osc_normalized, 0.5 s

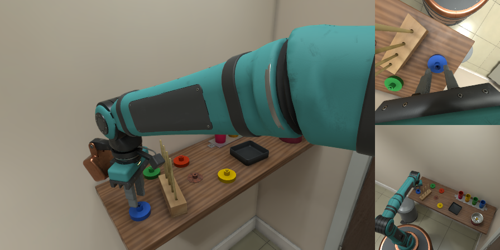R 525 41 56, 0 0 -100, -54 84 0, 30. Base. Camera 93 217 458, 69 -58 -42, -66 -75 -6

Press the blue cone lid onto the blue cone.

[0.002, -0.007, -0.028, 0.000, 0.000, 0.000, 0.45, 0.000, 0.000, 0.000]
